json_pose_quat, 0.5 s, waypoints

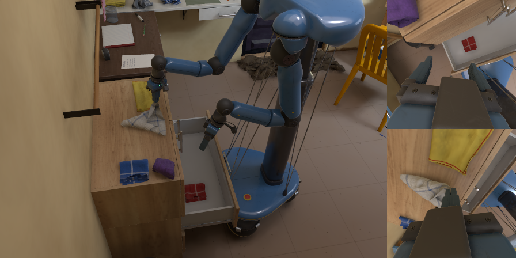R 580 -120 905, 14 1 -99, -84 -53 -12, 2. L 373 200 877, 34 1 -94, -54 -82 -20, 90. Base. Camera 643 1333 2124, -13 -70 -71, -98 17 1
{"right": {"position": [0.580, -0.120, 0.905], "rotation": [0.035, -0.874, 0.482, -0.058], "gripper": 0.002}, "left": {"position": [0.373, 0.200, 0.877], "rotation": [0.055, -0.939, 0.296, -0.164], "gripper": 0.090}, "base": [0.000, 0.000, 0.000]}

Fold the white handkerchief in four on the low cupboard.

{"right": {"position": [0.573, -0.154, 0.880], "rotation": [0.044, -0.767, 0.638, -0.052], "gripper": 0.005}}
